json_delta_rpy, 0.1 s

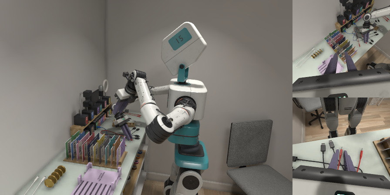R 411 -152 17, -53 22 -82, 38 93 1, 20. L 408 212 370, 47 -33 -82, -57 -82 0, 30. Base. Camera 128 1218 767, 12 -95 -29, -99 -14 5

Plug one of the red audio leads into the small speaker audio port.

{"right": {"grip": 0.00}}
